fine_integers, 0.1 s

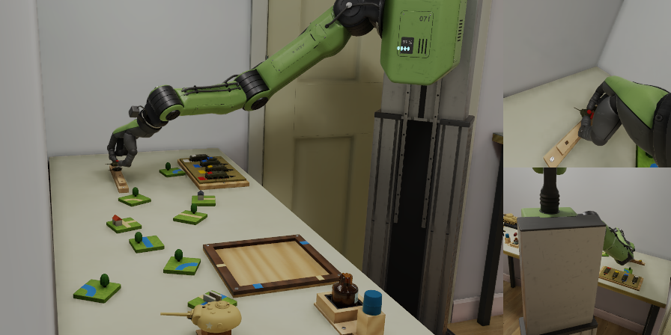R 460 -651 47, 22 -18 -96, -36 -93 9, 6, tips 18 31 107, 18 61 108, 6 45 63, -10 43 56. Base. Camera 1634 300 463, -87 -42 -27, -44 90 3
45984,-65074,4663,29318,-5228,3838,641,1803,3135,10685,1795,6081,10803,643,4470,6311,-1003,4270,5609,0,0,0

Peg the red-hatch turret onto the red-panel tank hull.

46553,-64837,5820,29039,-2857,4246,0,1837,3557,10418,1899,5572,10578,646,4426,6345,-999,4226,5648,-2,0,2
